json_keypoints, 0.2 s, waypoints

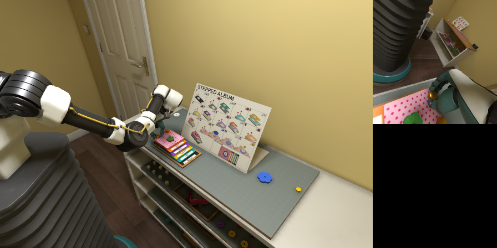R 426 -369 885, 0 0 -100, -3 100 0, 16, tips 15 29 125, 24 60 126, 7 61 126, -10 41 66, -21 39 59. Base. Camera -468 -675 1558, 82 14 -56, 11 -99 -8
{"arm": {"points": [426.5, -369.5, 1005.1, 426.6, -387.5, 885.1, 425.6, -351.0, 885.1], "thumb": [14.8, 28.9, 124.7], "index": [24.3, 59.8, 125.8], "middle": [6.6, 61.0, 126.1], "ring": [-10.0, 40.6, 66.1], "little": [-21.2, 39.4, 59.0]}, "base": [0.0, 0.0, 0.000]}

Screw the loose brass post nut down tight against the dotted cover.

{"arm": {"points": [427.0, -369.7, 1004.1, 423.1, -379.7, 884.2, 429.8, -360.8, 884.1], "thumb": [15.8, 44.9, 120.7], "index": [23.3, 54.8, 123.8], "middle": [5.6, 57.0, 123.0], "ring": [-10.0, 40.6, 63.1], "little": [-21.2, 39.4, 57.0]}, "base": [0.1, 0.1, 0.000]}
